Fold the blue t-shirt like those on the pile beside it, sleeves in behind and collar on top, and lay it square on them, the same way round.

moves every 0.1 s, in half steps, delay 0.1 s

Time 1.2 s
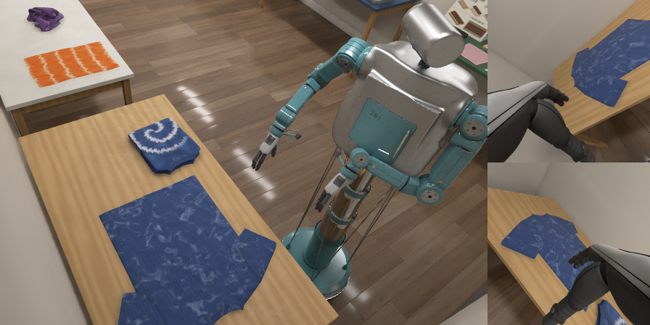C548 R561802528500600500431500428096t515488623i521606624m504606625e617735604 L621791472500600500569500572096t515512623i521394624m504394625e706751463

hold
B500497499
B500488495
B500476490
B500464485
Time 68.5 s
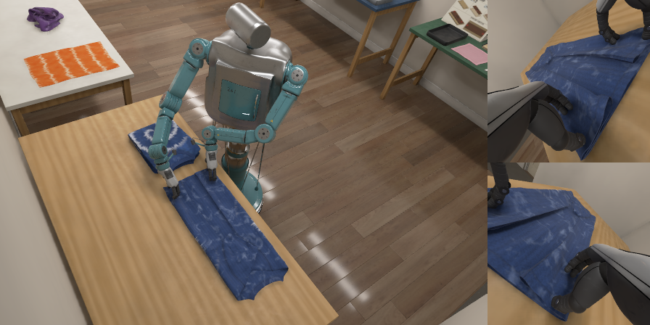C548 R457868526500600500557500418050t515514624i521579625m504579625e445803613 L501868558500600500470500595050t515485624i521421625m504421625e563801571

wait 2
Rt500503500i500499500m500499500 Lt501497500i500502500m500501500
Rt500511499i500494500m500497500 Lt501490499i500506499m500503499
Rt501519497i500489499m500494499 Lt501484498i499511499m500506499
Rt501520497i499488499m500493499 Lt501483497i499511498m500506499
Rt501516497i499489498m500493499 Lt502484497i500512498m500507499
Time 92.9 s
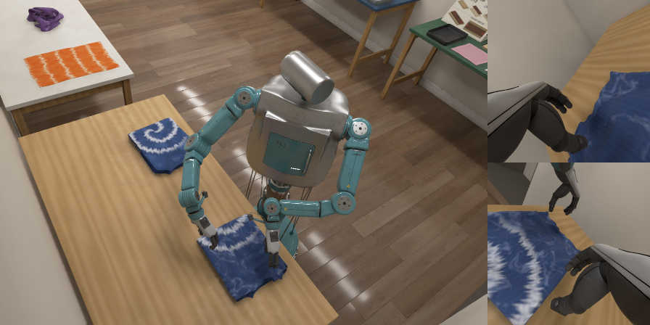C548 R504843449500600500570500428058t515511624i521583625m504584625e485795535 L568844433503599486479514597059t515490624i521417625m504416625e634788467

R518500474 B491488500
R520500473 B490487500
R521500471 B490487500
R519498471 B491487500
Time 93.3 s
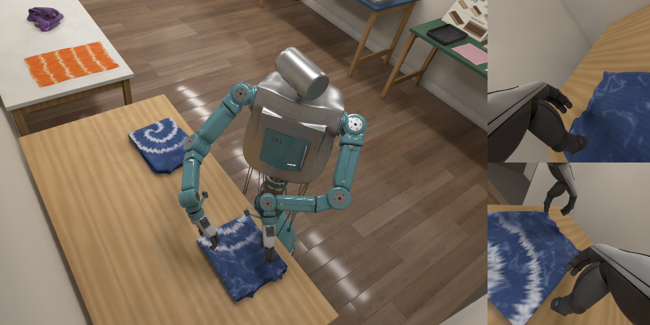C548 R504843449500600500570500428058t515511624i521583625m504584625e485795535 L564844438503599486479514597059t515490624i521417625m504416625e630788472

R520500473 B491487500
R517500472 B491488500
R516500475 B491488500
R519498476 B491488501
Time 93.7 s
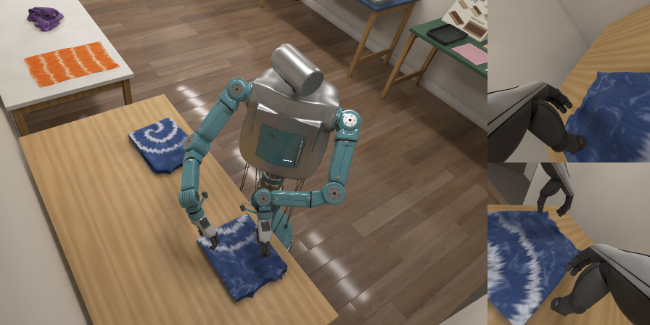C548 R504843448500600500570500428058t515511624i521583625m504584625e484793534 L560844444503599486479514597059t515490624i521417625m504416625e626788478

R517500476 B492489501
R515500477 B493490500
R514500480 B493491500
R513500482 B494492500
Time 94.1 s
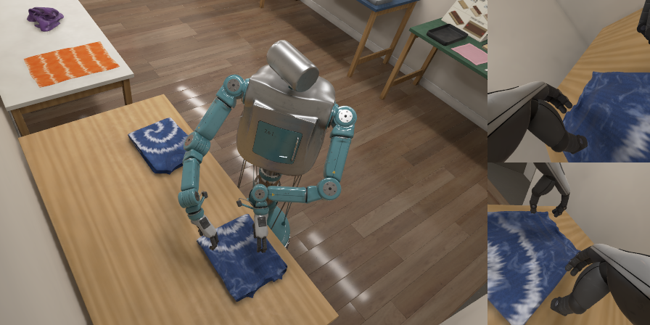C548 R504843448500600500570500429058t515511624i521583625m504584625e485792534 L557844449503599486479514597059t515490624i521417625m504416625e622788483

R511500485 B495493500
R510500486 B496494500
R506500489 B496495500
R506500493 B497496500
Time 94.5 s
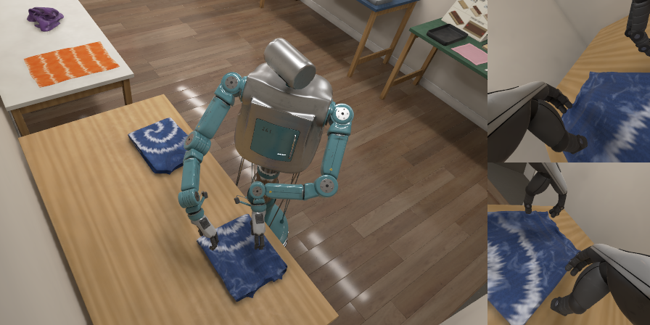C548 R504843448500600500570500429058t515511624i521583625m504584625e485790534 L554844452503599486479514597059t515490624i521417625m504416625e620788486

R505500496
B499499500
hold
hold
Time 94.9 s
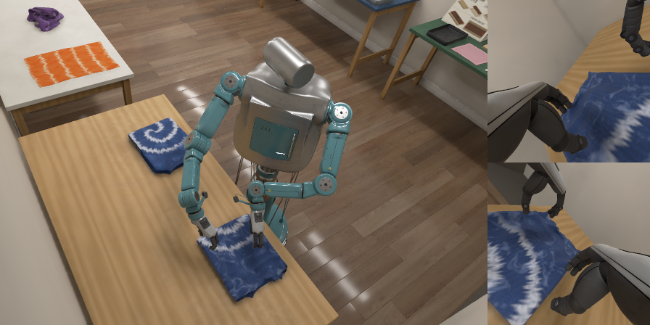C548 R504843448500600500570500429058t515511624i521583625m504584625e485790534 L554844454503599486479514597059t515490624i521417625m504416625e619788488

R497506510497502499500t501500500i500499500m500499500 L494506524500498500500t500499500i500501500m500501500
R494514517497504497500t501501500m500499500 L489512543t500498500i500502500m500502500
R493518522497504497500t500501500i500498500m500498500 L485516555500496500500t500495500i500503500m500501500
R493516522496504495500t500502500i500498500m500498500 L485514555t500498500m500502500
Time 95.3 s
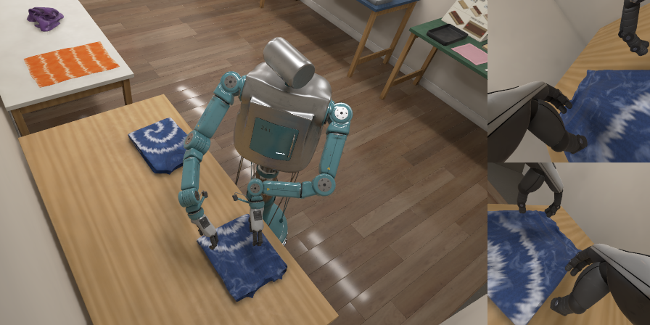C548 R503844450501600498569499428057t515511624i521583625m504583625e484792537 L553846458503599486478514596057t515489624i521417625m504417625e618789489

R493516522496504495500t500505500i500497500 L488516554500496500500t500496500i500502500
R496516523497504497500t500502500i500498500m500498500 L488516554500496500500t500492500i500505500m500503500
R494518524497504497500t500505500i500497500m500498500 L487516554500496500500t500499500i500501500m500501500e477514519
R493518522496504495500t500501500i500499500 L485514555500496500500m500502500
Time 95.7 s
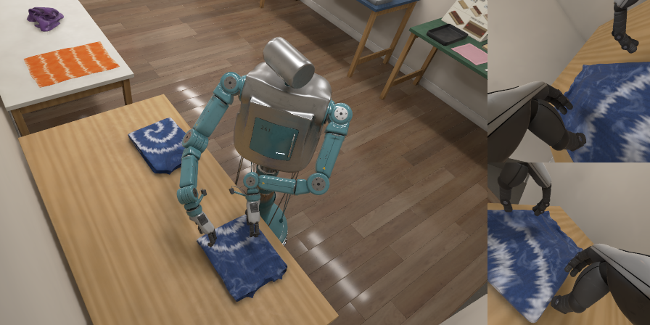C548 R502848454503600496567495426051t515514624i521580625m504581625e482796543 L550849470503599486475514596049t515484624i521421625m504419625e614794494

R493516520496504495500 L486514553500496500500i500499500
R493516522497504497500 L488516552502496499500t500501500i500501500m500502500
R496518523497504497500i500499500m500499500 L488516554502496499500i500501500
R493518522495504498500t500501500m500498500 L486516553500496500500t500499500i500502500m500501500
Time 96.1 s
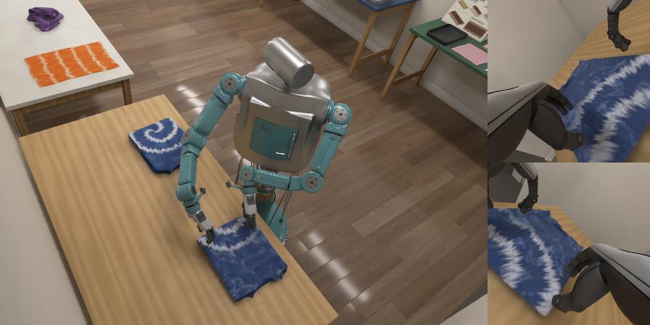C548 R501851459506600493564491424049t515516624i521579625m504580625e480799550 L547852481504599486472514595049t515485624i521421625m504421625e609797499

R493516522496504495500t500504500i500497500 L486514553500496500500t500496500i500502500m500501500
R495514519496504495500t499500500i500499500 L487514550500496500500t500499500i500501500
R496510512t500499500 L492508531
R500504504t500499500 L498504511
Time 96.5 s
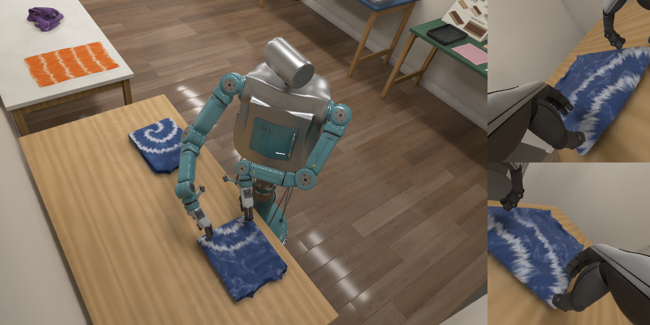C548 R500855463509599489562486422045t515517624i521577625m504578625e479802556 L544855492504599487469514594045t515483624i521423625m504422625e604800506

hold
hold
hold
R501514497t500501500i500499500m500499500 L499514498t500498500i500501500
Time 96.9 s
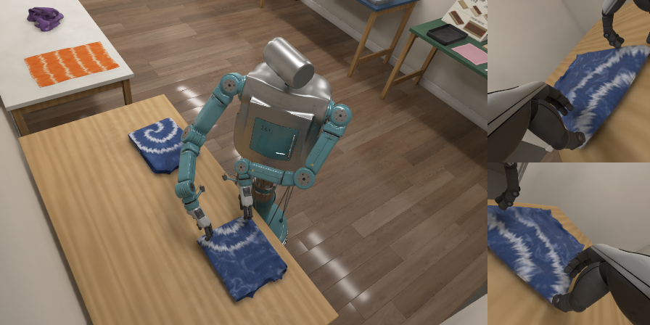C548 R500855464509599489561486422046t515516624i521577625m504578625e479803557 L544856494504599487469514594046t515484624i521423625m504423625e604801507

R501530497500502500500t500502500i500498500m500498500 L499528498500498500500t500493500i500504500m500502500
R501534497t500505500i500497500 L499534498500496500500t500498500i500501500m500501500
R501530497t500502500i500498500m500498500 L499530498500496500500t500493499i500505499m500503499
R501526497500502500500t500504500i500497500m500498500 L499526498500496500500t500501500i500501500m500502500
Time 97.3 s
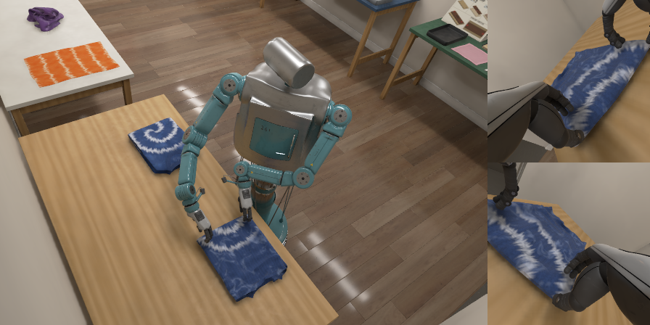C548 R500860464509599489561486422042t515518624i521575625m504576625e481803556 L544860493505599487468514594040t515480624i521426625m504424625e603802509

R502524499t500499500i500499500 L500524500i500500501
R500520500t500499500i500501500 L500520500i500498501
R500516500t500499500i500501500 L500516500i500499500
R500514500 L499514498
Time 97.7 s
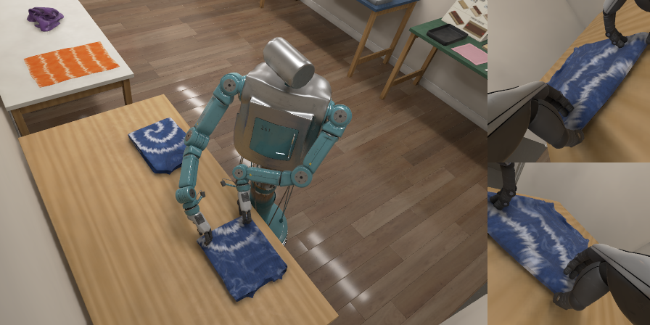C548 R500865463509599489560486421039t515520624i521574625m504574625e483804555 L544865493505599487466514593039t515480624i521426626m504426625e602803511

R500512500 L500512500
R500510500 L500510500
R500508500 L500508500
hold
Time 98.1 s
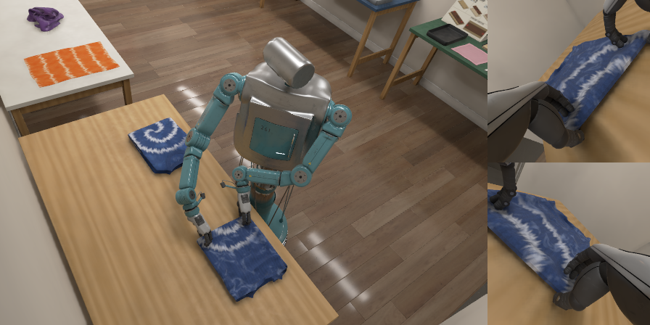C548 R500868463509599489560486421040t515519624i521574625m504574625e484804554 L544868493505599487466514593039t515480624i521426625m504426625e602803513

hold
Rt500502500i500498500m500498500 Lt500499500i500502500m500502500
Rt500505500i500497500m500499500 Lt500496500i500503500m500501500
Rt501511498i500494499m500497499 Lt501488498i500507499m500503499
Rt500501500i500499500m500499500 Lt502482496i500511498m500505499
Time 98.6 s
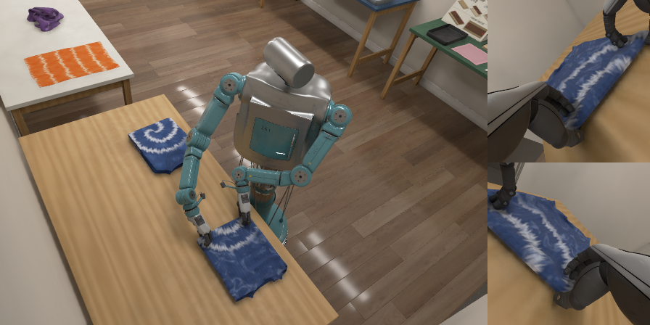C548 R500868463509599488560486421035t515522624i521572625m504573625e484804554 L544868493505599487466514593036t515478624i521427625m504426625e602804513

Rt500499500i500499500m500498500 Lt502482496i499513497m500507499
Rt500501500i500498500m500500501 Lt501487496i499512497m500507499
R499506503503500501500t501512498i500493499m500497500 L500504500503500501500t500491498i500510498m500507499
R500506500t502523493i500486496m500493498 Lt499495499i500507499
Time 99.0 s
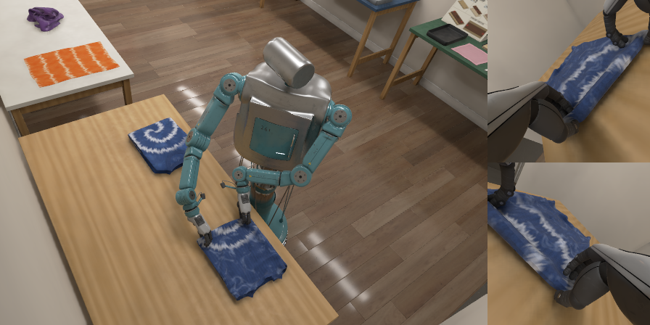C548 R500868463509599488560485421031t516525624i521570625m504573625e484804554 L544868493505599486466515593012t517461620i520437623m504432624e602804513

Rt503531488i499479493m500488496 L502504499t499495499i500507499m500505500
R502506499503500501500i499482494m500489497 L502506499503500501500t499496499i500506499
R501504497503500503500t501517493m500491498 L501506497504500500500t499495499i500507499m501505500
R501504497i500485495 L503506497
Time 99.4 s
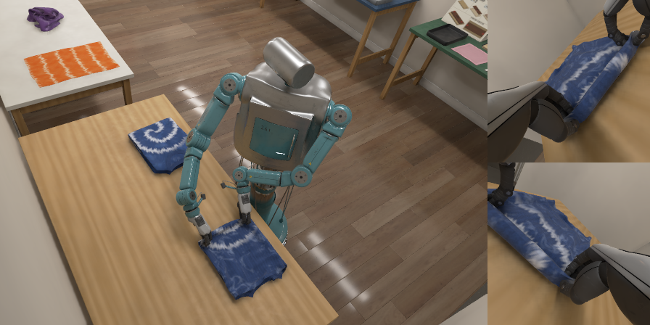C548 R501868463508599489560487421005t517542619i521560623m504565623e484804553 L544868492504599487466513593009t517461621i521439624m504435624e602804512

R501506497503500501500t501518492i500485495m500492498 L503506497t500492498i500508498m500505499
R503506497503500501500i499484494m500491498 L502506495503500501500t500487496i500510497m500506499
R503506497t501520491i499484494 L502506495t500484494i499512496m500507498
R503506497503500501500t501521490i499483493m500491497 L502508495504500500500t500481492i499514495m500508498
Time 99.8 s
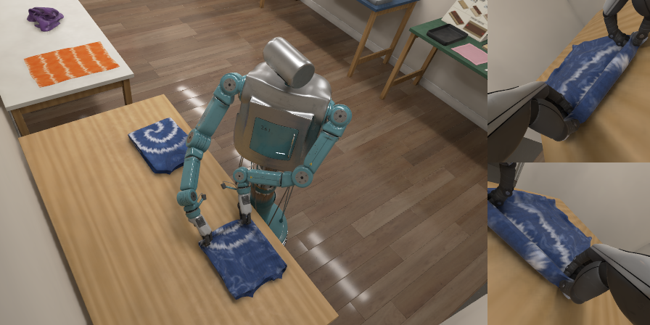C548 R501868462507599490560488421004t517542621i521559624m504563623e485804552 L544868491504599488466512593005t518460622i521441624m504439624e603803511

R503506497t501522490i499482493 L503508497t501479490i499517493m500508497
R503506497503500501500t501523489i499481492m501491497 L505508496t501476488i499519492m501509496
R501506497503500503500 L505508496t501476488
R501506497i500480492m501491497 L505508496504500500500t501476488i500520492
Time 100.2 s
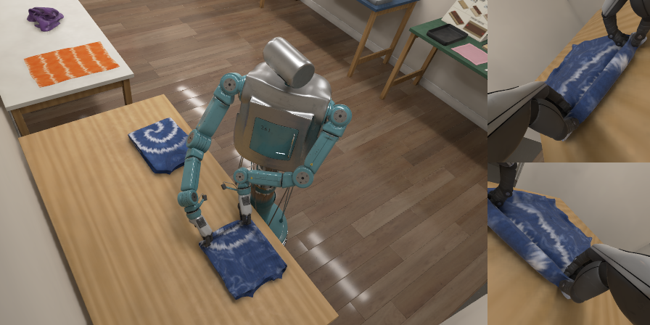C548 R502868461507599491560489421003t518542621i521559624m504561624e485803551 L544868491503599489466511593002t518459622i519441624m504442623e604803511

R503506497503500501500t501524488 L505508496m500508497
Rm500491497 Lt502475488
R502508499503500501500t500525488m500491497 L505508496t502474487i501520491m500508497
Rt500526487m500491496 Lm500508497
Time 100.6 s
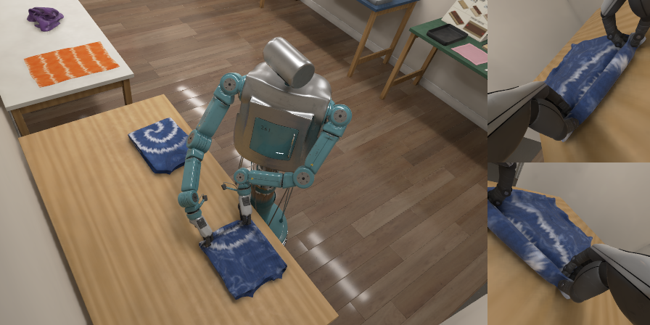C548 R502868461506600492560490421003t519541622i525558625m505560624e485803550 L544868490503600491466510593002t517459622i518442624m504443623e604803510

Ri495481491m500490496 Li503521491
hold
Ri497480491 Lm501508497
Ri502479491
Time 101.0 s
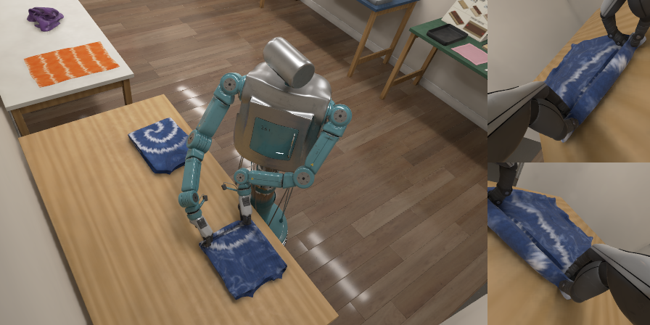C548 R502868461505600492560491421002t517542622i517558624m504559624e486803550 L544868490503600491466510594001t517459622i516442624m504443623e604803510

hold
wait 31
R500498500 L504500499
R499490498500500500500 L506490498
R499484498499500498500t503527487 L505484496499500498500t502473487
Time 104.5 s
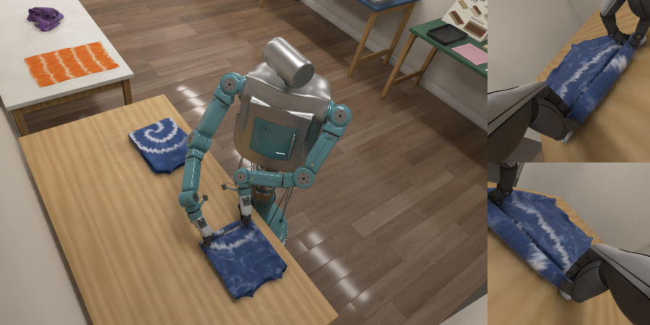C548 R502867461505600492561491421002t517541622i516558624m504558624e485803550 L544867490503600491466510593001t517459622i516442624m504444624e604803510

R501478497 L505478496497500499500
R501474497497502499500 L504474499497500499500
R501470497497502497500t503527486 L504472499495502498500i503522491m500509496
R503470497497500497500i503478490m500491496 L503470497t503473486
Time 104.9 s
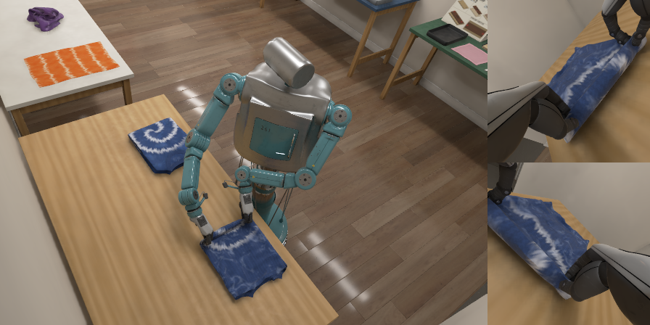C548 R502862460506599491560489421001t517542622i516559625m504558624e484803551 L545862489504599489466511593001t517459622i517441624m504444624e606803508

R502468495497500497500 L502468495496502500500
R502468495495502498500 L502468495496502500500t500471485
R504466494497502497500t500528485i494479490 L504466494495502498500m501510495
R506464493497500497500t500529485i492480491m501490496 L504462494497502497500m501510496
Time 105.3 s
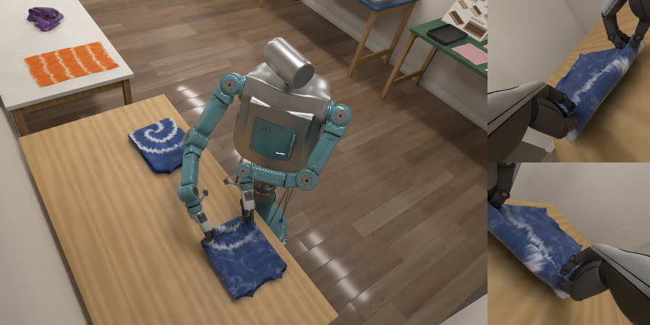C548 R503855459508599488559485421001t520541623i527557625m504558624e482802553 L546855488504599486468515593001t521460623i527443625m503444624e607801506

R505460492496500495500 L502460493497504499500e495468465
R505462492497500497500i501478490 L500462494496504500500e475418428
R503462492497500497500 L508464493495502498500t499470485e471410430
R503462492497502497500 L511460489497500497500e481426450
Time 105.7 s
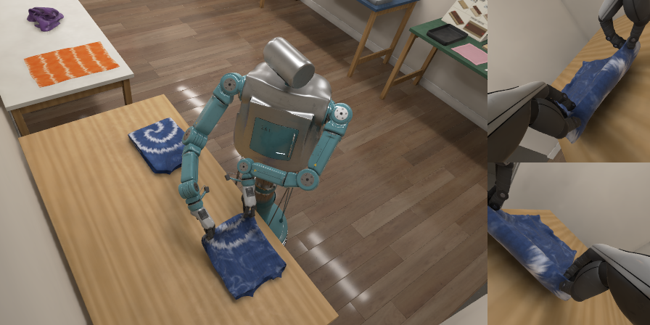C548 R504847457511598486559482421001t516541623i518557625m504557624e481801553 L546847487504598482470519594001t521460623i527443625m503444625e605793498

R507456491497502497500i501478490 L509456490497500497500m501510495e485434461
R505464492497500499500 L508464493i492521490e487448473
R502482495 Le493474488
hold
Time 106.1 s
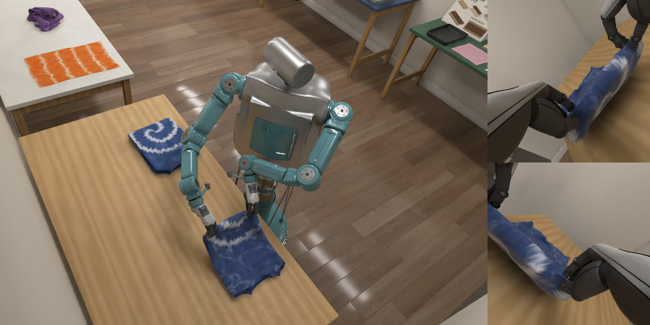C548 R505839456512598484558480421001t517541623i521557625m504557624e479800552 L549839485506598480471521593001t520459623i524442625m503445624e601779489

Li496523489
Rt503530485
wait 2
Ri498477489m500490495
R500498500 L500496500
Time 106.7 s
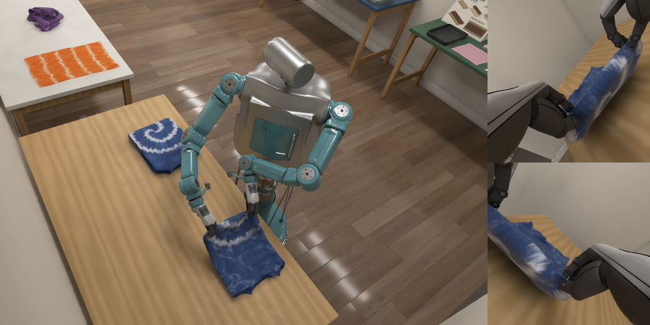C548 R505839455512598484558480421001t517541623i521558625m504557624e479800552 L549839485506598480471521593001t519459623i523442625m503445624e601778489

R500490500e499488503 L500488500e503492501
R498478501t502530484e499476503 L500478500e504484505
R498468501e501466502 L500470500e505474507
R500462500e503460501 L500464500e505468507
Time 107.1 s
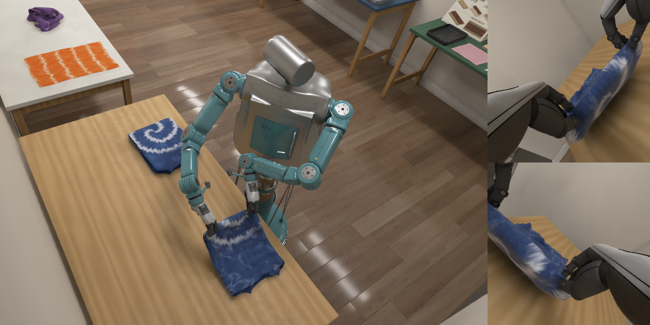C548 R505836456512598484558480421001t518541623i523557625m503557624e479798552 L548836485506598480471521593001t519459623i523442625m503445624e601777489

R502456499e503456501 L500456500e505464507
R502448499e501454502 L500448500e507462506
R500450500e501454502 L501450502e507462506
R500454500498500501500e503456501 L500456500e505464507
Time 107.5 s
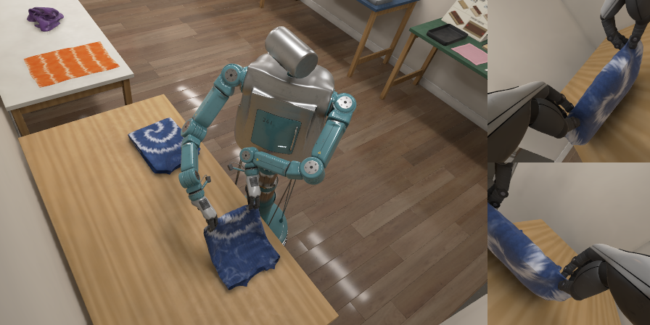C548 R506826455512598483558479421001t518541623i523557625m503557624e479789552 L548826485506598480471521593001t519459623i523442625m503445624e603769490

R500460500e503458503 L500460500e505464507
R500460500e503456501 L500458500e505464507
R500458500e503456501 L500456500e505462507
R500458500e504456500 L500460500e505462507
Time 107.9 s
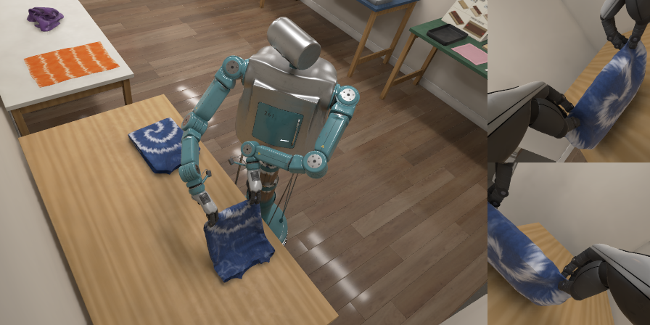C548 R505817455512598483558479421001t518541623i523557625m503557624e480779552 L548817485506598480471521593001t519459623i523442625m503445624e604761492

R498458501e503456501 L500460500e504462505
R498460501e502456499 L500458500e504462505
R500458500e502456499 L500456500e504462505
R500458500e502456499 L500458500e502462506
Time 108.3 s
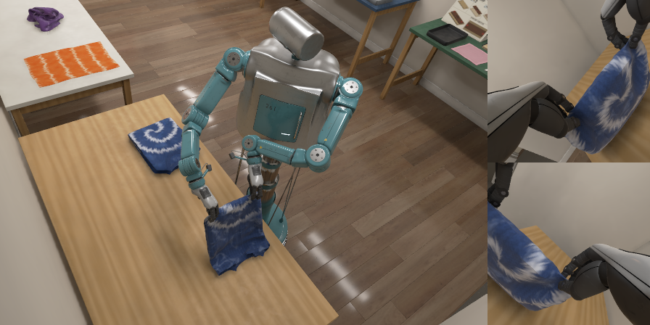C548 R505808455512598483558479421001t518541623i523557625m503557624e480770552 L548808485506598480471521593001t519459623i523442625m503445624e604753493

R500456500e502456499 L501458502e501460504
R500460500e502456499 L501460502e501460504
R500458500e502456499 L500458500e503460503
R500456500e502456499 L500456500e503460503
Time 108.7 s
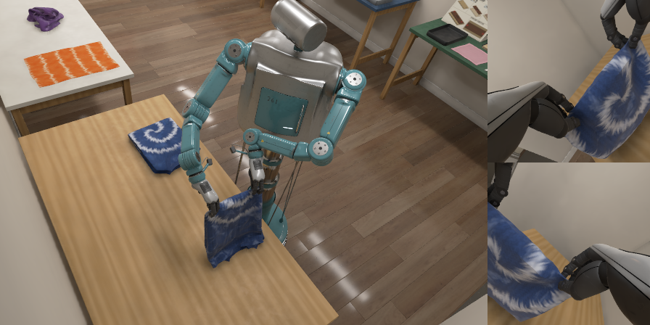C548 R505799455512598483558479421001t518541623i523557625m503557624e481760552 L549799485506598480471521593001t519459623i523442625m503445624e605745494

R500456500e502456499 L500456500e503460503
R500460500e502456499 L500458500e501460504
R500458500e502456499 L500458500e501460502
R500456500e502458499 L500458500e501460502
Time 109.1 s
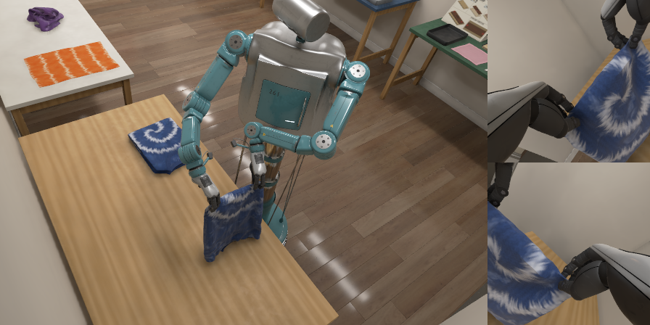C548 R505790455512598483558479421001t518541623i523557625m503557624e481751552 L548790485506598480471521593001t519459623i523442625m503445624e605736494

R500458500e502458499 L500458500e501460502
R500458500e502458499 L500456500e501458502
R501458502e502458499 L500458500e501458502
R500460500e502458499 L500462500e501460502
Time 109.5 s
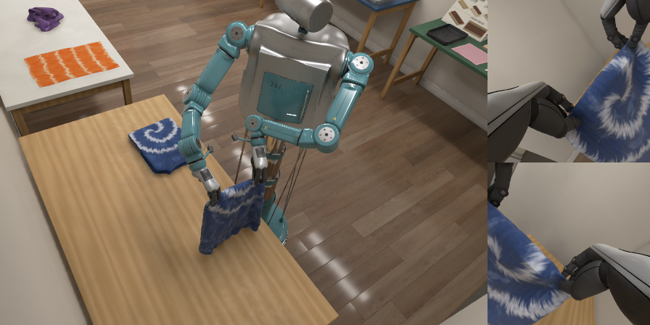C548 R505781455512598483558479421001t518541623i523557625m503557624e482742552 L548781485506598480471521593001t519459623i523442625m503445624e606728495

R500468500e504460499 L500468500e501462504
R500476500e504468499 L500476500e501470504
R500486500e502482499 L500484500e501482502
R500494500502500499500
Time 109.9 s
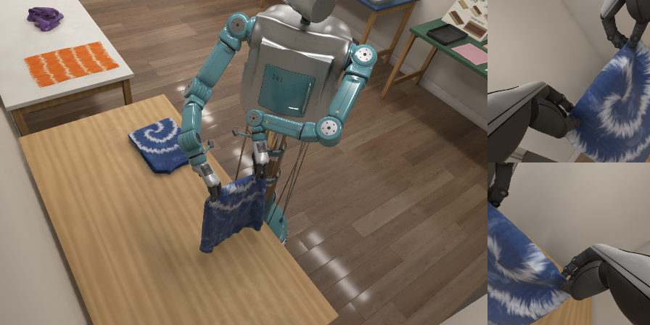C548 R505775455512598483558479421001t518541623i523557625m503557624e482734552 L549775485506598480471521593001t519459623i523442625m503445624e606720495

hold
R500498500
hold
hold
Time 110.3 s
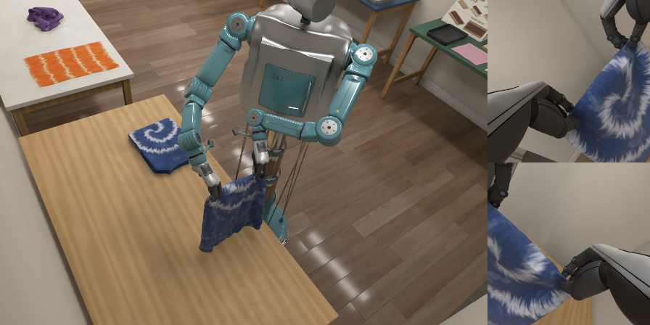C548 R505774455512598484558480421001t518541623i523557625m503557624e482733552 L548775485506598480471521593001t519459623i523442625m503445624e606719495

hold
hold
hold
hold
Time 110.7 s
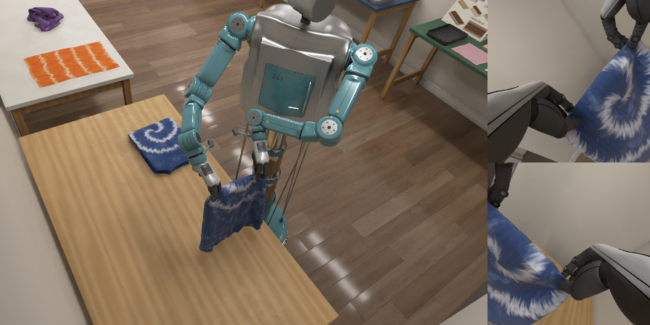C548 R505774455512598484558480421001t518541623i523557625m503557624e482733552 L548774485506598480471521593001t519459623i523442625m503445624e606719495

hold
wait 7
L502500499500502500500
R501500502500502500500 L504500499
R501500502500504500500 L507498495500504500500
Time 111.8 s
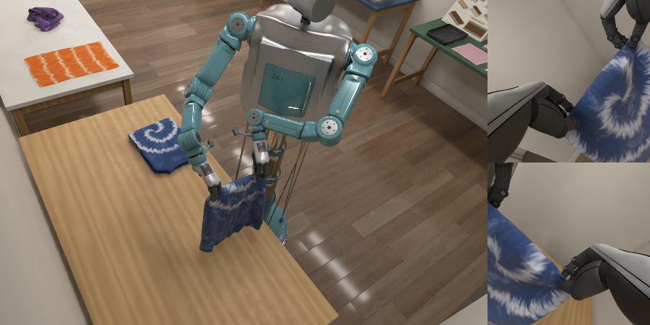C548 R505774455512598484558480421001t518541623i523557625m503557624e482733552 L549774485506598480471521593001t519459623i523442625m503445624e606719495

R501500504500506500500 L510498492500506500500
R504498505500510500500 L512498487500510500500
R504498505500510500500 L514500486500512500500
R504500505500512500500 L517500483502512499500
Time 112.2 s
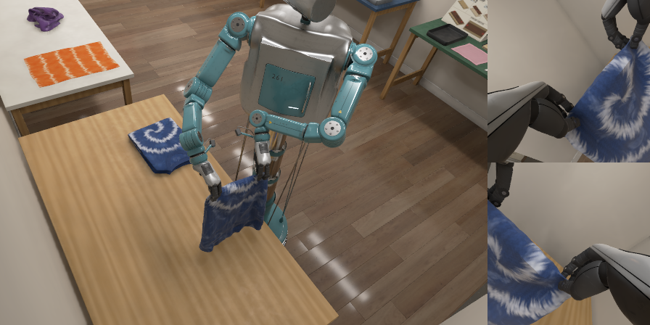C548 R506774456511598483554480418001t518541623i523557625m503557624e482734554 L550774483505598480476521595001t519459623i523442625m503445624e609718493

R505500507500514500500 L518500480502514499500
R505500509501516502500 L521498477503516501500
R508500510501516502500 L523498476501518502500
R511498511500518500500 L524500474500518500500
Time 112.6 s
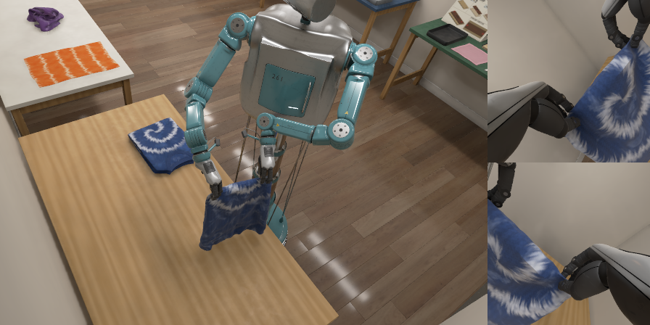C548 R506774458509598482546480413001t518541623i524557625m503557624e483736557 L554774479503598481485520597001t520459623i523442625m503445624e616716490

R511498511502520499500 L523500472502520499500e543474479
R511500513503522501500 L525500469503522501500
R514500514501522502500 L524498467503522501500
R516500515501522502500 L526500467502522499500
